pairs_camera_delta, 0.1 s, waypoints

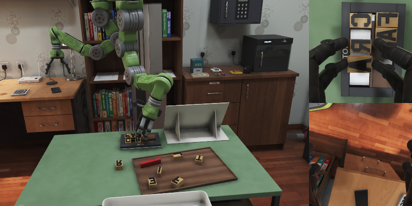R -657 -213 1808, -2 97 23, -91 8 -40, 126, tips 18 -74 147, 18 74 147, -18 74 147, -18 -74 147. L -63 136 1228, -40 88 28, -9 -34 94, 34, tips 18 25 147, 18 -25 147, -18 -26 147, -18 25 146. Base. Camera 619, -2 -94 -35

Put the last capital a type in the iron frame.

R: position x=+0 y=+0 z=+0 | L: position x=-25 y=+10 z=+0 rotation rx=+0.2 ry=+0.0 rz=+0.3 grip=-1 thumb thumb_x=+0 thumb_y=+0 thumb_z=+0 index index_x=+0 index_y=+0 index_z=+0 middle middle_x=+0 middle_y=+11 middle_z=-2 ring ring_x=+0 ring_y=-10 ring_z=-2 | base forward=+0 left=+0 turn_left=+0.0
